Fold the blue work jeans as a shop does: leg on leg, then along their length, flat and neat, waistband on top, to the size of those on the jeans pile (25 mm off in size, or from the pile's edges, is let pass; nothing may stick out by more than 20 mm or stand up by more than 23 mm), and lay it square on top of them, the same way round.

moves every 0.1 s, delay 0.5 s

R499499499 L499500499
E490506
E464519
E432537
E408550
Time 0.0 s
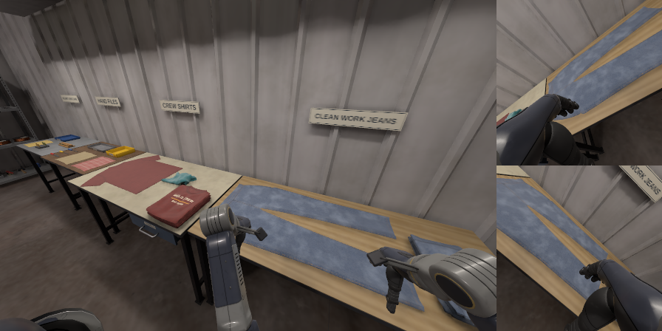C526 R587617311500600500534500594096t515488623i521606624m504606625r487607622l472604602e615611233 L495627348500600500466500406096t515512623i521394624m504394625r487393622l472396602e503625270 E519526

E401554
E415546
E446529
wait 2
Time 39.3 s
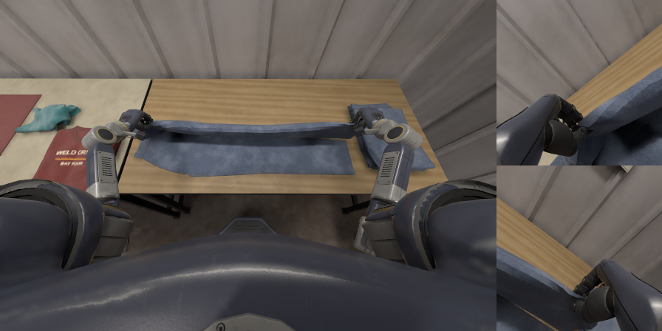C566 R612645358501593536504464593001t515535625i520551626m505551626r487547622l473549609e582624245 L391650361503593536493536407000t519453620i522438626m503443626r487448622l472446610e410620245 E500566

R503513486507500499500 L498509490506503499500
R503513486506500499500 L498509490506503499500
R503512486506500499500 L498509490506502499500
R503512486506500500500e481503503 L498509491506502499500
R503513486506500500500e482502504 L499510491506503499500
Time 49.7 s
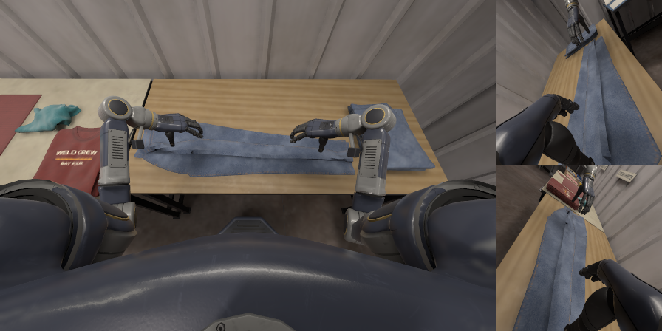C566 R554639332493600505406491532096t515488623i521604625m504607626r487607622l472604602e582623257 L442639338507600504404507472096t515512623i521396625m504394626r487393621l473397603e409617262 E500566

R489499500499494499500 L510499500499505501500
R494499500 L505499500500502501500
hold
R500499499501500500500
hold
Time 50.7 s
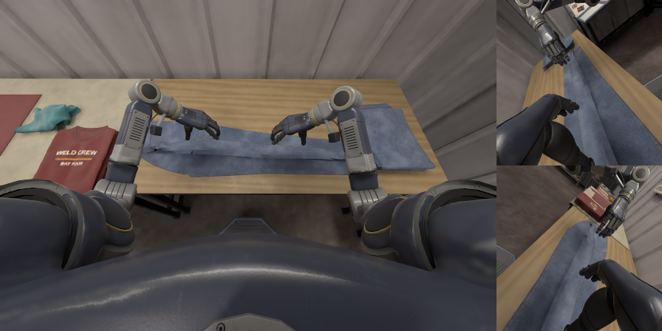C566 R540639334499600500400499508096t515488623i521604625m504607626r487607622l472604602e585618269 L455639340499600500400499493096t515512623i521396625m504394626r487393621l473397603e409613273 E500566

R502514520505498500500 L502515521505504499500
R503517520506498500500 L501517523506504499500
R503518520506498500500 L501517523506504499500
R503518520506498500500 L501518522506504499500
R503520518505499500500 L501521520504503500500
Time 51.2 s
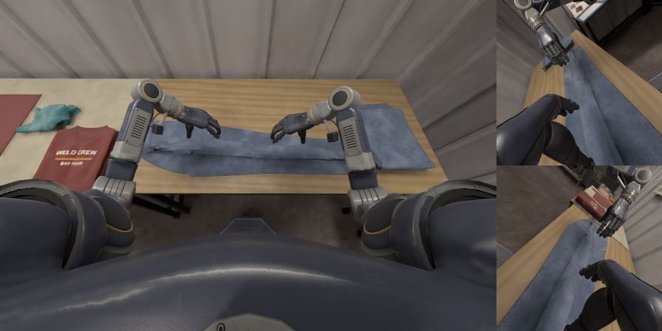C566 R541642339499600503400499507096t515488623i521604625m504607626r487607622l472604602e585617271 L455642345500600503400500497096t515512623i521396625m504394626r487393621l473397603e409611276 E500566

R502523515503500500500e500496508 L501523518503502500500
R501525513 L501524516
R501526510 L500526513
R501524507 L500525510
R501522505 L501522508
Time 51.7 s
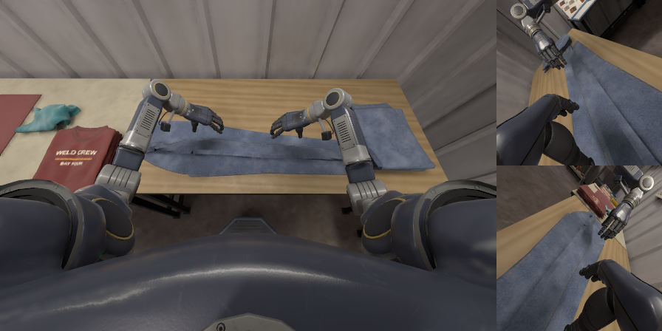C566 R542653352499599514400499503096t515488623i521604625m504607626r487607622l472604602e584616275 L456654360503599513400502505096t515512623i521396625m504394626r487393621l473397603e413608284 E500566

R501518503 L500517504
R500513501 L500512500
R500506499 L500506499
hold
hold
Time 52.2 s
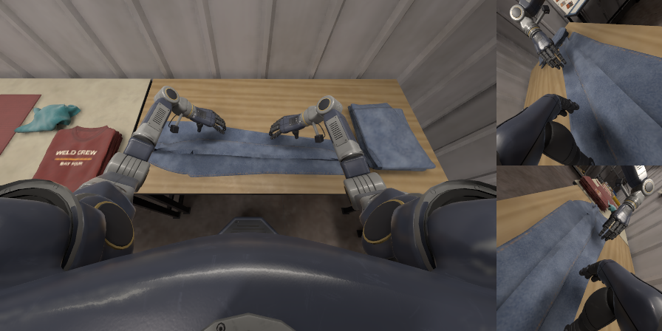C566 R543666358499599514400499503096t515488623i521604625m504607626r487607622l472604602e582615278 L456666367503599514400502506096t515512623i521396625m504394626r487393621l473397603e419606290 E500566

hold
hold
R500500499 L500500499
R500502499 L501502499
R499502499 L501502499
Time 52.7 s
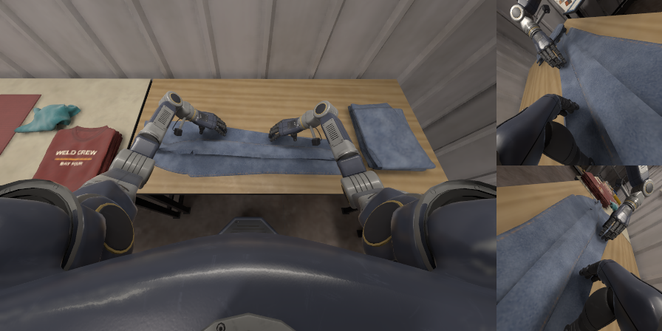C566 R543671358499599515400499503096t515488623i521604625m504607626r487607622l472604602e581615279 L456671368503599514400502506096t515512623i521396625m504394626r487393621l473397603e420606291 E500566

R499502499 L500502499
R500502499 L500502499
R500502499 L500501499
R500502499 L500501499
R500502499 L500502498
R500502499 L500502498
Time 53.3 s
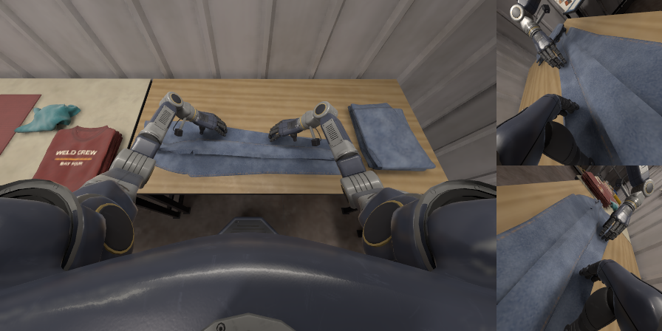C566 R543672358499599515400499503096t515488623i521604625m504607626r487607622l472604602e581615279 L456673368503599514400502506096t515512623i521396625m504394626r487393621l473397603e420606291 E500566

R500502499 L500502499
R500501499 L500502499
R500501499 L500502499
R500502499 L500502499
R500503499i500502499 L500502499500501500500
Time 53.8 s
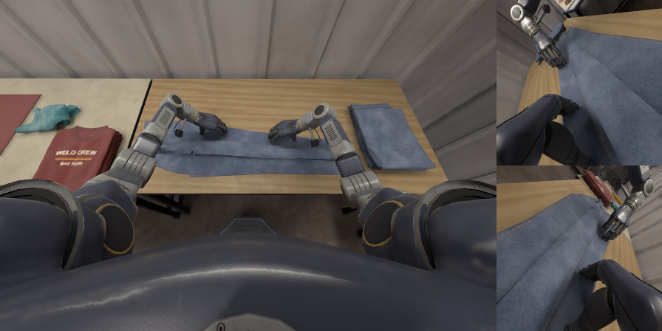C566 R543674359499599515400499503096t515488623i521604625m504607626r487607622l472604602e580615279 L456674368503599514400502506096t515512623i521396625m504394626r487393621l473397603e421606292 E500566

R500503499i500503499 L500503499
R500504499 L500504499i500497499
R500500499 L500499499
Rt501501500i501502499
Ri501502499 Lt500499500
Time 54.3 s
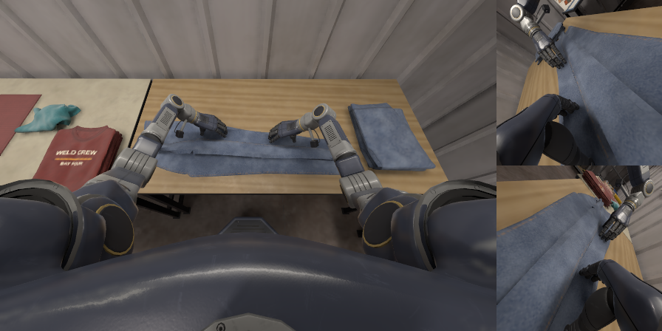C566 R543675359499599515400499503096t515488623i521604625m504607626r487607622l472604602e580615279 L456675368503599514400502506096t515512623i521396625m504394626r487393621l473397603e422606293 E500566

hold
Rm500499500
R500500499
Ri500503499
hold
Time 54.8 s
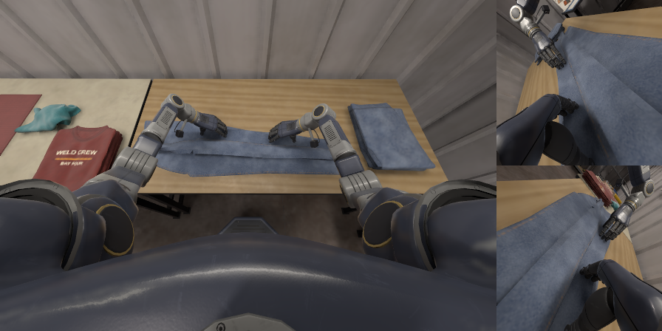C566 R543675359499599515400499503096t515487623i521605624m504607626r487607622l472604602e580615279 L457675368503599514400502507096t515513623i521393624m504394626r487393621l473397603e422606293 E500566

Li501500500
hold
Lt499501499i501501500
R500499498t501502500m501500499 Lt499502498
R500498497t501503500i500499500 L500499497501499500500t499503498
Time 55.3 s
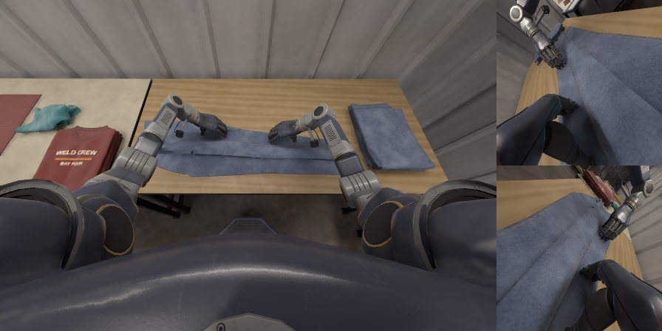C566 R543675359499599515400499503096t515487622i521607624m504606625r487607622l472604602e580615279 L456675368503599514400502507096t515512623i521393624m504394626r487393621l473397603e422606293 E500566

R500498496500499500500 L500498495i500501501
R500498494t501503501m500500501 L500499493t500502500
R500499491t501503502i500499501 L500499491t500499502
R500500490t500500501 L499499490t501498502i499500500
R500499489t499497500 L500499489t501497502
R500499489t499496499 L500499490
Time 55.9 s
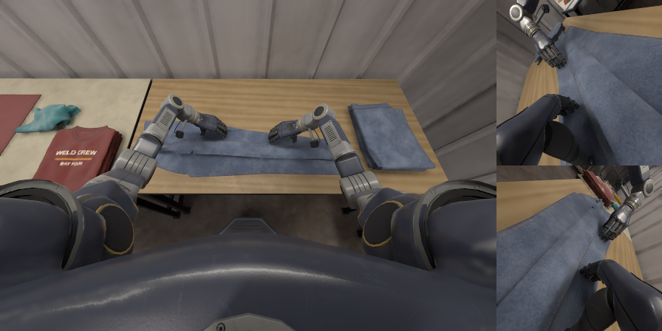C566 R543675358499599515400499502096t516490622i521607624m505606624r487607622l472604602e580615278 L456675367503599515400502506096t514515621i522394624m504394626r487393621l473397603e421607290 E500566

R500500490 L500500489
R501500490t500499500 L500499489
R500500489 L500499489
R500500489 L499500490
R500499490 L500500490t501500500
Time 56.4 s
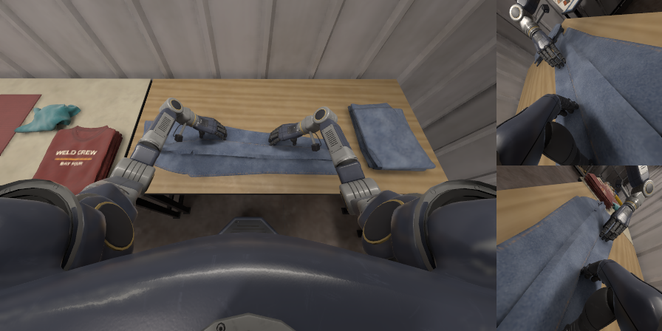C566 R543674353499599515400499502096t515488623i521606624m504606626r487607622l472604602e580618273 L456675362503599515400502506096t515512623i521394624m504394626r487393621l473397603e419611285 E500566

R500499490 L500500489
R500500489 L500499489
R500500489 L499499489
R501499490 L500500490t501500500
R501500491 L500500491
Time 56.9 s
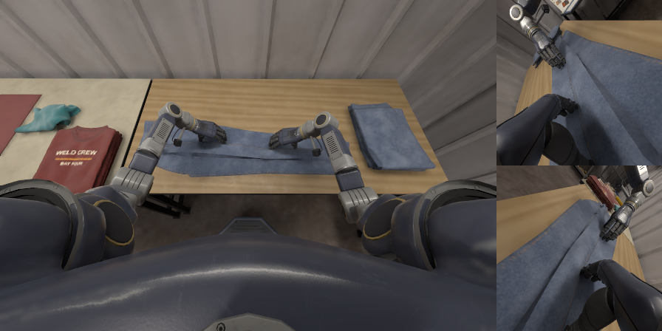C566 R543674348499599515400499502096t515488623i521606624m504606626r487607622l472604602e579621268 L456675357503599515400502506096t515512623i521394624m504394626r487393621l473397603e418614280 E500566

R500500492 L500500492
R500500493 L499500493
L500499495
R500499498
L500500499
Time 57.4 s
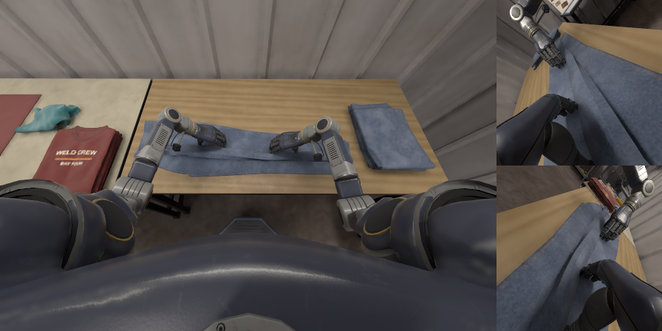C566 R543674343499599515400499502096t515488623i521606624m504606626r487607622l472604602e578623263 L456674352503599515400502506096t515512623i521394624m504394626r487393621l473397603e418617275 E500566

hold
Lt501499500
hold
hold
Lt501498500
hold
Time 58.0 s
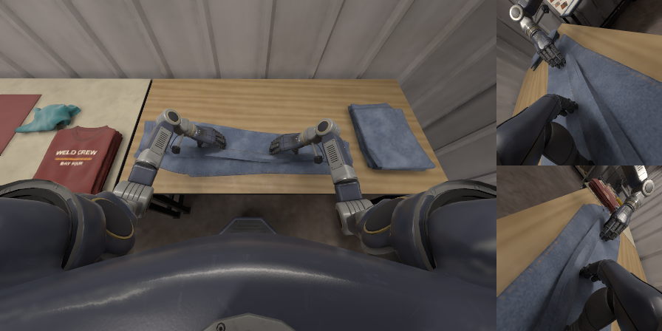C566 R543674341499599515400499502096t515488623i521606624m504606626r487607622l472604602e577624261 L456675350503599515400502506096t515512623i521394624m504394626r487393621l473397603e418617273 E500566

Lt501497501
hold
hold
Lt500498500
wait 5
Lt500498501
hold
Lt500499500
hold
hold
hold
Lt500498501
hold
hold
Lt500499500
